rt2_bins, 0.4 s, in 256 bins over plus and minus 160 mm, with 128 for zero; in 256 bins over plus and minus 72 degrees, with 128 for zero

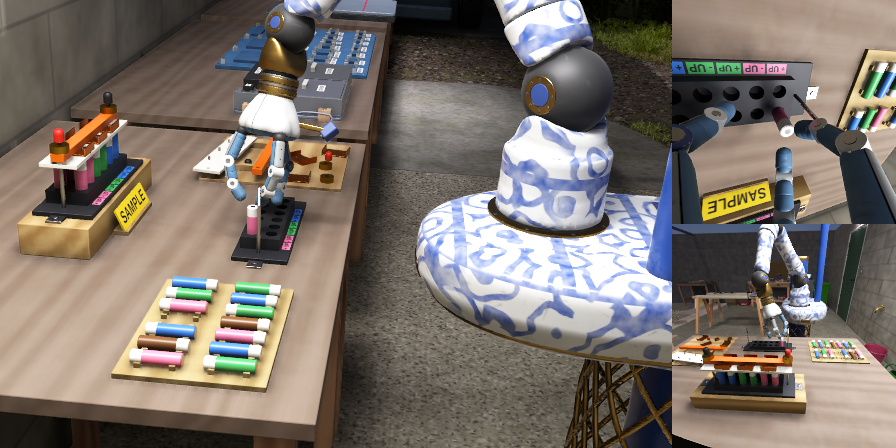R 473 -109 85, 13 32 -94, 41 84 34, 52, tips 0 -61 147, 18 10 147, -18 10 147. Base. Camera 269 1100 557, 6 -92 -39, -99 -9 5

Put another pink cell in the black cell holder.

0 136 161 179 120 131 98 160 128 128 128 128 128 128 128 128 128 128 128 128
